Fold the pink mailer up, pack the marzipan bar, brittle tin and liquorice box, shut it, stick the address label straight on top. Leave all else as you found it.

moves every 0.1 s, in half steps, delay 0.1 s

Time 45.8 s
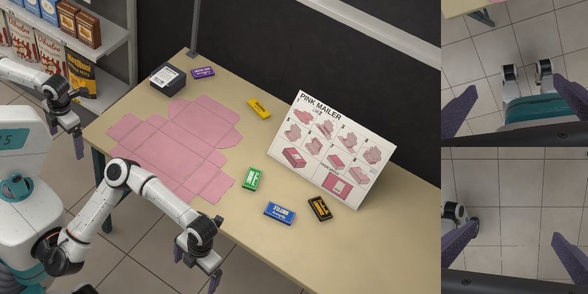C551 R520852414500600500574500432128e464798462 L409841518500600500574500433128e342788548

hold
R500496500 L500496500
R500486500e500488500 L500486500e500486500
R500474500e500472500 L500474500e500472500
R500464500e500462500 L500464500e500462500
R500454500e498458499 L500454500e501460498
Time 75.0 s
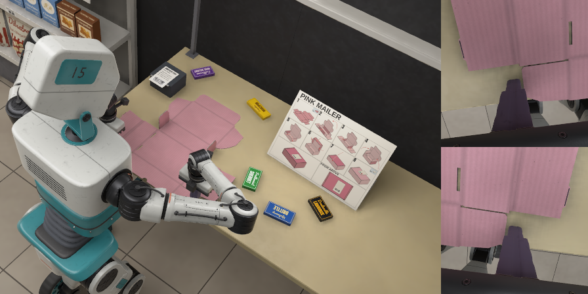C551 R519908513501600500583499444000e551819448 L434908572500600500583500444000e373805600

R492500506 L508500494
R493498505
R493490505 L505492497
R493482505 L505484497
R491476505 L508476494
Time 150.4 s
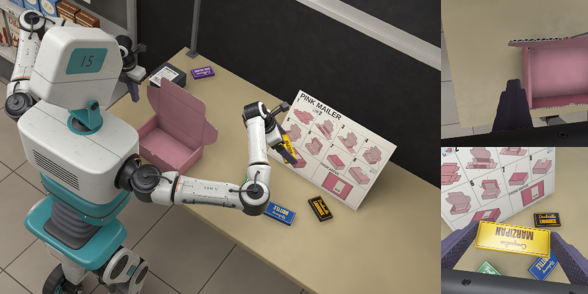C551 R599847539559579515524500403119e558804454 L456865598516599501586486450000e371787600

hold
R501500498
hold
hold
R476488507500496500500
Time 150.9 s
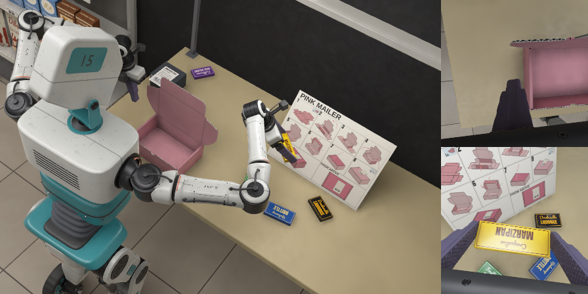C551 R599847540560579515525500403119e558804456 L456865599517599501586486451000e370787600

R447476514500490500500
R414460523500486500500
R393452529500482500500
R384446531500478500500
R381446532499478502500
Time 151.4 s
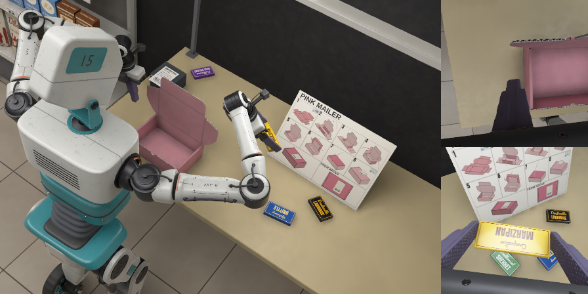C551 R579838546558578522536500407119e558801458 L456865599516599501586486451000e371787600

R381446532499478502500e495464550
R380448533499478502500e490456556
R377452533499478502500e486452561
R374460534500478500500e478444565
R372480532500478500500e472440562
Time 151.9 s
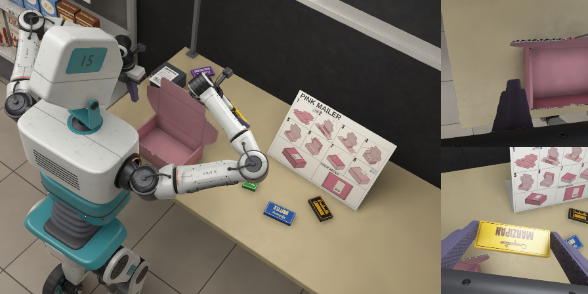C551 R546824555552579533555500416119e556791472 L456865599516599501586486451000e371787600

R374504534499478502500e469444560
R385530530500478503500e469464560
R398552527500480503500
R414574523500484503500
R425586519500486500500
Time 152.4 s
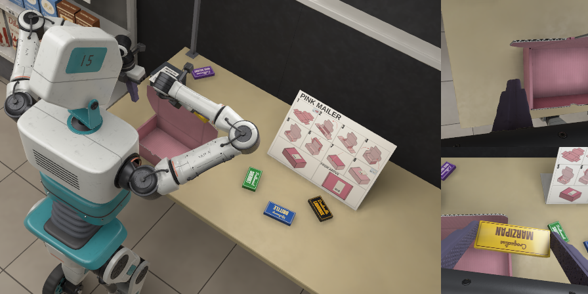C551 R516831563545579543569500428119e548780490 L456865599516599501586486451000e371787600

R435594516500488500500
R443598516499490502500
R447602514500490503500
R449602512502490501500
R449600512500490500500
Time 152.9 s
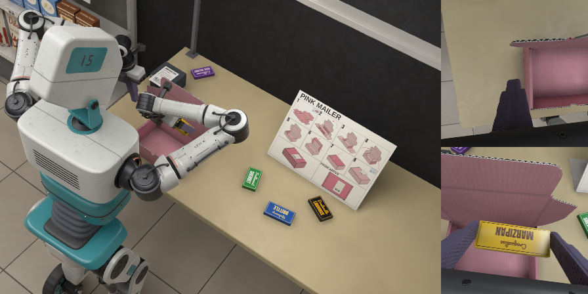C551 R499857567540579547576500435119e542789508 L456865599516599501586486451000e371787600

R450596511500490500500
R458582510500492500500
R469562506499494502500
R483532502499496502500
R494508501
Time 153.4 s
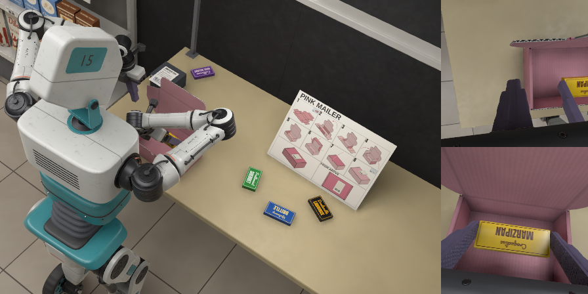C551 R489878570537579549580499440119e534803521 L456865599516599501586486451000e371787600

hold
hold
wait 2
R511520512
R519542521
R514560514
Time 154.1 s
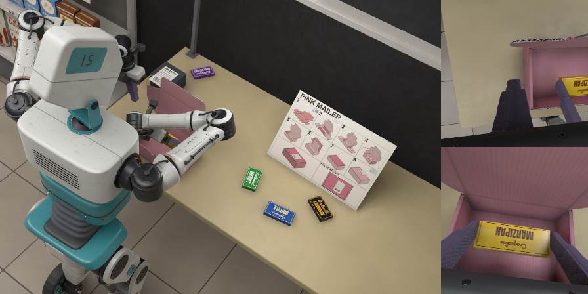C551 R489881571537579549581499441119e534804522 L456865599517599501586486451000e371787600

R505570504
R500572500
R500564500
R498552499
R498540499502500501510
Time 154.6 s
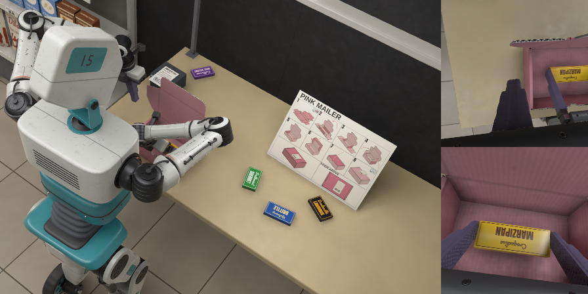C551 R491897573537579549581499441119e533815523 L456865599517599501586486451000e371787600

R500520500
hold
R500500500
hold
hold
R500478500
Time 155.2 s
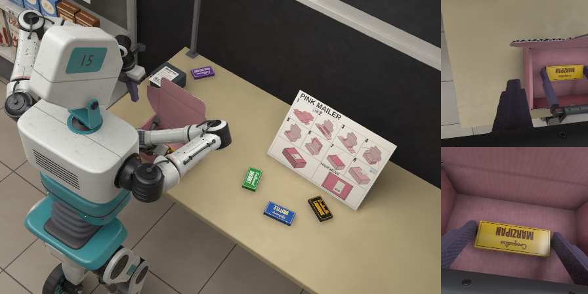C551 R491904573536579550581500441128e532819523 L456865599517599501586486451000e371787600

R498452496
R493426489
R490412481500500500460
R499408473499504502460
R518414463497510503460
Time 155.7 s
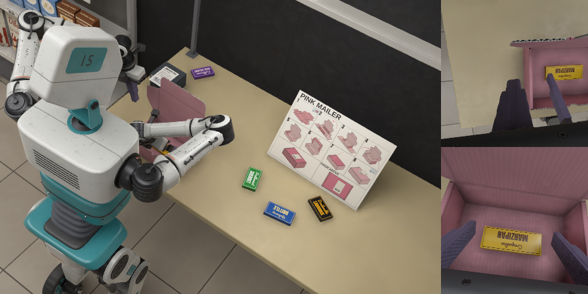C551 R489890570536579550581501441128e534810522 L456865599517599501586486451000e371787600

R559448450495522509460
R599486442496534515479
R618506439496540517500
R616508437494540516500
R613508438494540516500
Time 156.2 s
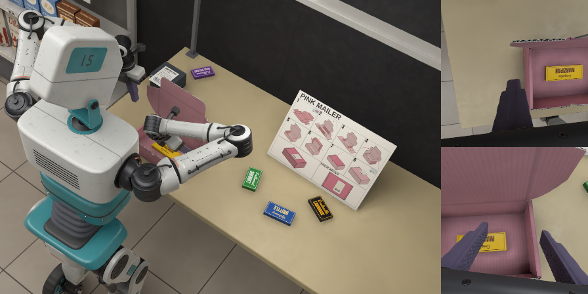C551 R508878557538584539565507424087e549803502 L456865599517599501586486451000e370787600

R615508439496538515500e538500368
R615508439496538515500
R612508439494538516500
R607508443494538516500
R601506446496536515500
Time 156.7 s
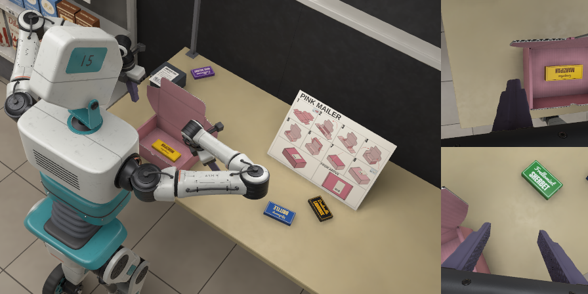C551 R536880541535590524536510407080e559805465 L456865599517599501586486451000e370787600

R600506448495534512500
R597506448495534512500
R597506448496534515500
R597506448496532515500
R594506448494532513500
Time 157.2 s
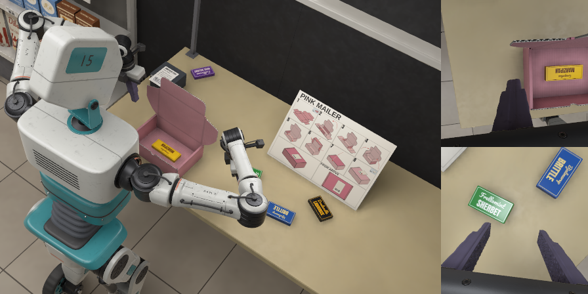C551 R566882525526596508498509400080e556808446 L456865599517599501586486451000e370787600

R594506448495534512500
R596504449495534512500e498496499
R592504451495532512500e501492511
R577504460497526510500
R558504470499520507500
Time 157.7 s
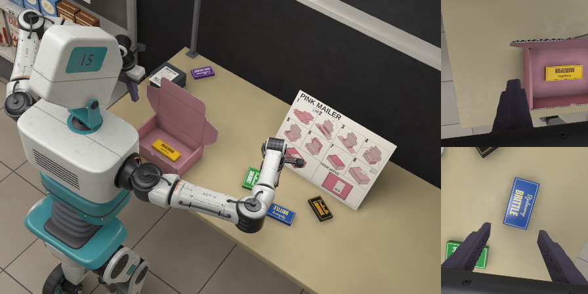C551 R592884511513599498467502406080e556807443 L456865599517599501586486451000e371787600

R531502484499512502500
R509500495498504499500
hold
hold
hold
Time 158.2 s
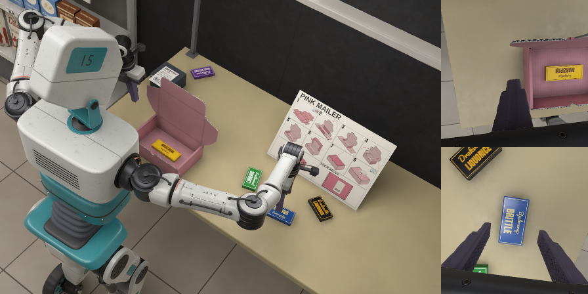C551 R600884507509599496458500409080e556807445 L456865599517599501586486451000e371787600

hold
R500500503
hold
hold
hold
R500520500
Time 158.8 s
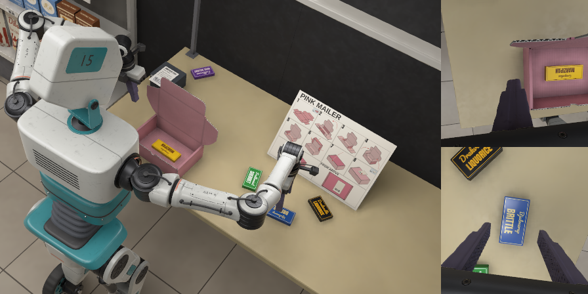C551 R600884507510599496458500409080e556807445 L456865599517599501586486451000e371787600

R502544501
R504560501
R504566501
R503562500
R504552498
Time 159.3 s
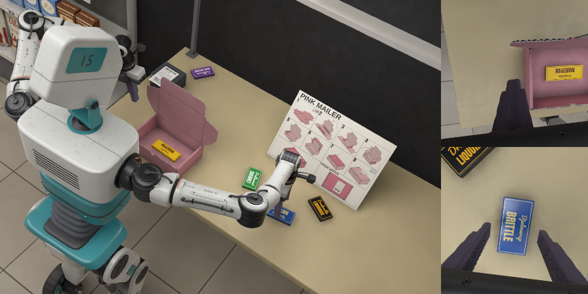C551 R600898507510599495458500409080e557810448 L456865599517599501586486451000e371787600

R504542498
R504532498
R501518498
R500506500
hold
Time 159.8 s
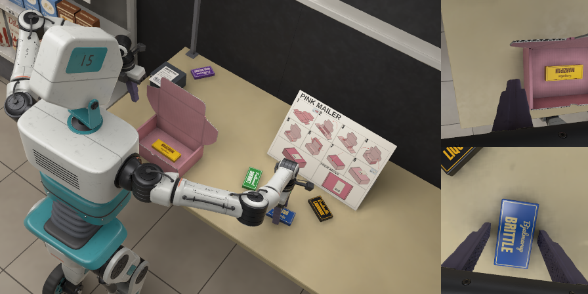C551 R601907507510599496458500409080e557812451 L456865599517599501586486451000e371787600

R500500500500500500460
R500500500500500500460
R500498500500500500460
hold
R500500500500500500460
R500500500500500500490
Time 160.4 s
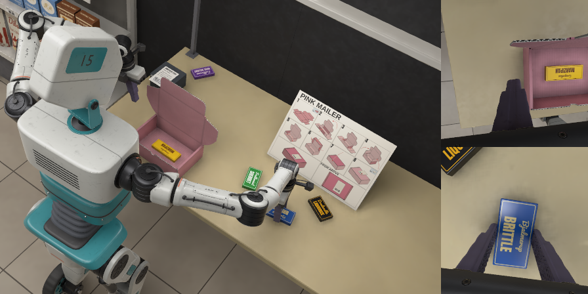C551 R601907507510599496458500409057e557812450 L456865599517599501586486451000e371787600

R500500500500500500490
R500500500500500500490
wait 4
R499474502
R496448502500498500500
R483430502500494500500
R465426502500490500500
R428432506499482502500
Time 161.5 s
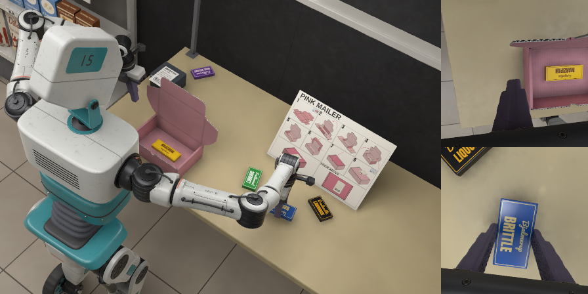C551 R600897507510599496460500408057e557810447 L456865599517599501586486451000e371787600

R397444506499472502500
R383450507499468502500
R380450508500466503500
R378450506500466503500
R379452509499466502500
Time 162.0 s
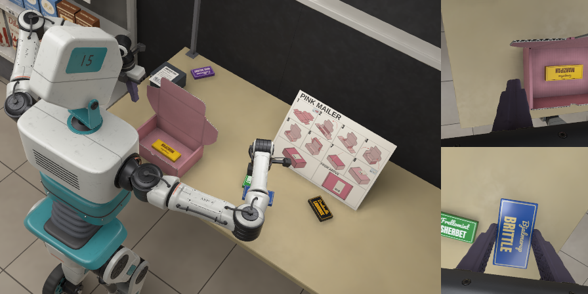C551 R573881509511599499484501401057e553809436 L456865599516599501586486451000e371787600

R378458516497464503500
R378462526497464503500e512480536
R380470539499464502500e519472562
R383480548500462503500e520466583
R392492556500462503500
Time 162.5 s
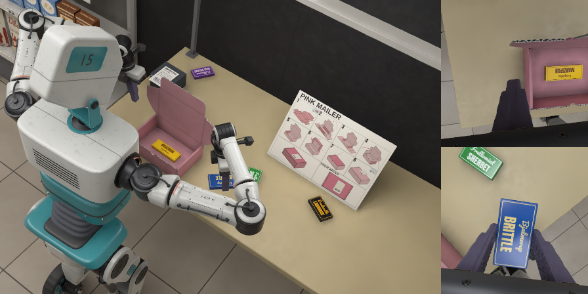C551 R541870515512599502517500401057e555805442 L456865599516599501586486451000e371787600

R401498564500464503500
R409506573500466503500
R416514581500466503500
R422520586500468503500
R426526587500468503500e475496619
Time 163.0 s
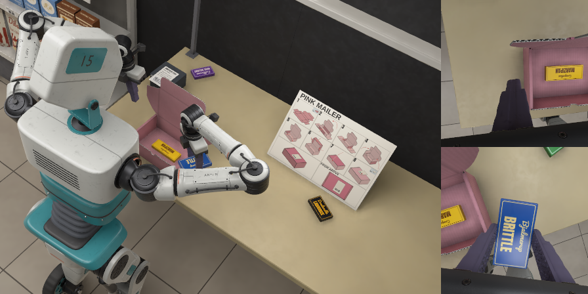C551 R515870533510599505548499413057e558798473 L456865599516599501586486451000e371787600

R429528589502468501500e466500614
R431528591502468501500e459506606
R431528591502470501500e452510600
R432528589502470501500e450514589
R443524575502474501500e456516570
